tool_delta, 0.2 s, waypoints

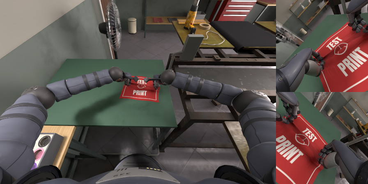R 122 541 466, 0 100 1, -9 -1 100, 5, tips 16 38 124, 21 58 125, 4 59 125, -13 57 122, -28 82 110. L -70 542 486, 0 100 1, -26 1 -96, 3, tips 17 -51 116, 20 -58 123, 4 -80 124, -13 -72 121, -27 -86 110. Base. Head 0 52. Camera 556, 0 79 62, 100 0 0

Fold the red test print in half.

R500500501501500500496t499502500i500497500m500495500r500494500l500496500 L500499500499500500497t502489495i500513495m500507499r500504500l500498500 B500500500 E499500
